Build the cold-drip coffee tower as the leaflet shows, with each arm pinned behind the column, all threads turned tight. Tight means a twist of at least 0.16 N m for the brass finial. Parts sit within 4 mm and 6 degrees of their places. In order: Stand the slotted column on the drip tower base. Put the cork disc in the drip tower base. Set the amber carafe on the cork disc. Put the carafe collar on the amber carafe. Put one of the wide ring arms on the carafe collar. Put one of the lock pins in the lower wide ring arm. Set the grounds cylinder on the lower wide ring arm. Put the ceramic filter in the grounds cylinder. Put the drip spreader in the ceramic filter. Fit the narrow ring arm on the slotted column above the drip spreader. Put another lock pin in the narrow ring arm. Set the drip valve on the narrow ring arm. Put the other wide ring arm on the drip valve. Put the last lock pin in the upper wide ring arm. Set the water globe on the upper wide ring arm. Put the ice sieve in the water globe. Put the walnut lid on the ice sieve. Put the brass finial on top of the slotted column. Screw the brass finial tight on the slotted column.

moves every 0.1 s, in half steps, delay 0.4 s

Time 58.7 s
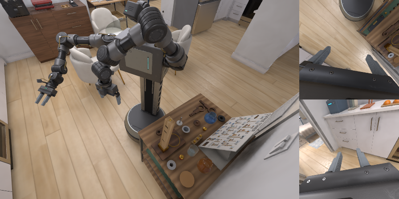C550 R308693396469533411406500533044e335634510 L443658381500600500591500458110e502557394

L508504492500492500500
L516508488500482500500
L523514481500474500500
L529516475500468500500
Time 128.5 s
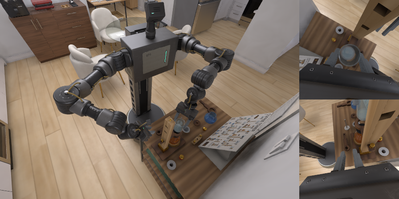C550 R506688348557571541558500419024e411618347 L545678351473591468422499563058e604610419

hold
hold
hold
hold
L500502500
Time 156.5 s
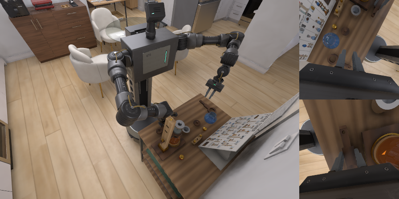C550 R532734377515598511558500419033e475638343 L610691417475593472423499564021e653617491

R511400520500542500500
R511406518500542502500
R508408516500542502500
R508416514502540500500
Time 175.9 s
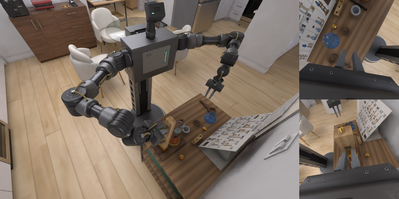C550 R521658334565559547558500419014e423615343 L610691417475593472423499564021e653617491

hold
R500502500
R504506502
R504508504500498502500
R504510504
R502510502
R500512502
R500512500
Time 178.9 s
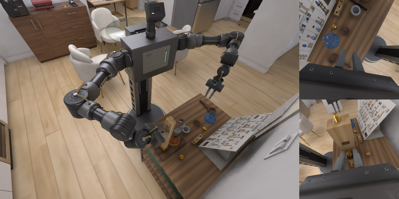C550 R522664335564560548559501419024e424618342 L610691417475593472423499564021e653617491

R459570547502498498500 L447530402496498502500
R480588567502498498500 L449530397494498502500
R486588568e457544519 L451532395494498504500
R486576566500500500500 L451530393494496504500
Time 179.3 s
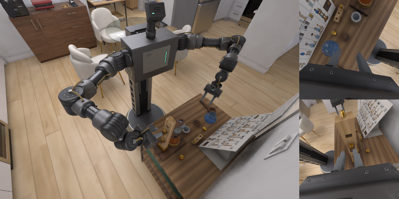C550 R513661332565560548559501419024e417616345 L605694408475592471423499564049e651619478

R484564559498502502500 L451528393492496504500
R483548545 L453526393492494504500
R487534530498502502500 L453526391492494504500
R494518516500500502500 L451526391492494504500
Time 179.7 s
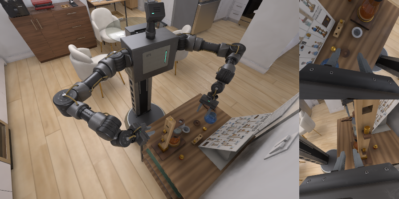C550 R505677343565558549560501420024e407625348 L593702385473591469422499563053e643624458

R498508506 L447528392490494504500
L445528398490492504500
L441530402492492504500
L435530404492492502500
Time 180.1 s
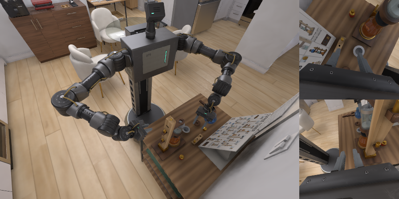C550 R502688352565559548559500419024e402630351 L584707363471589464420498560053e632630441

L431532408492492502500
L436530420492492502500
L444528434494492502500
L458520449494494502500
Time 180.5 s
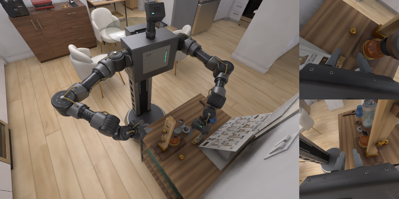C550 R502689353564560548559501419024e401630351 L572713342470586458418499557053e616637426

L469514463
L485506478496498500500
hold
hold
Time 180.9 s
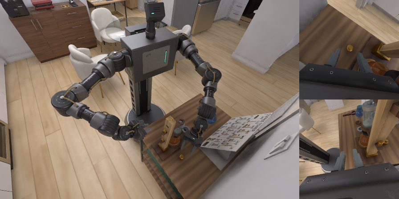C550 R501689353564560548559501419024e401630351 L561719327470583454415499553053e596643416

hold
hold
hold
hold
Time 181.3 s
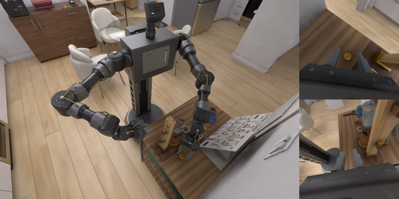C550 R501689353565559548559501419024e402630351 L555722320471582451414500551053e588645413

L500520502
L500538504
L498546504
L498538500
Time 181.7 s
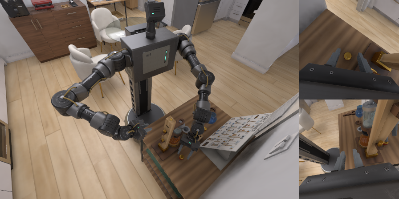C550 R501689353564559548559501419024e402630351 L555722320471582451414500551053e588645413

L500536502
L502530500
L500522502
L498512500500500500473
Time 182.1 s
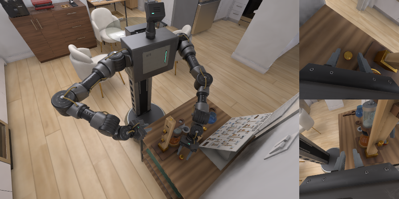C550 R502689353564560548559501419024e401630351 L555726321471582451414500551053e586649413

hold
L500502500
hold
hold
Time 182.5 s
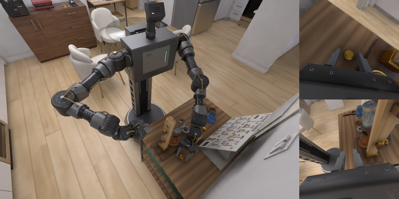C550 R501689353564560548559501419024e401630351 L555734321471582451414500551053e582653413

hold
L502502500500500500491
L502498500
L504478502
L510454506
L528432515
L547420525
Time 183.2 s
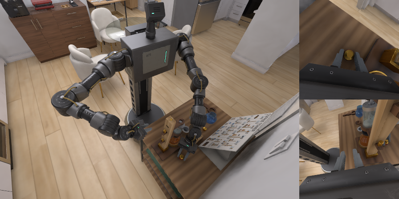C550 R501689353565560548559501419024e401630351 L555734321471582451414500551034e582654413

L561410530
L563408534
L561402536
L553398538500496502500
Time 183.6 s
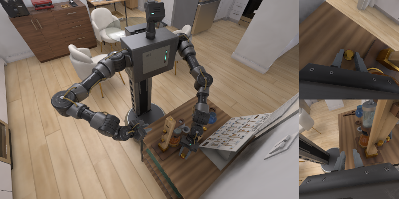C550 R501689353565559548559501419024e402630351 L557727322471582451414500551034e590649414

L537394541500488502500
L519390543500482500500
L497390544502476500500e533426527
L479390545502472500500
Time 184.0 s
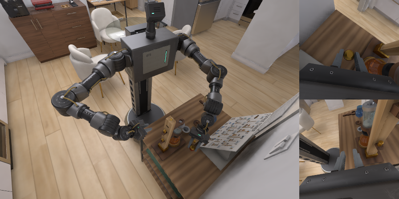C550 R502689353564559548559501419024e402630351 L568711328471582451414500551034e608637421

L463398545502468500500
L451400545500464500500
L445402546500462502500
L443406542500462502500e448406486
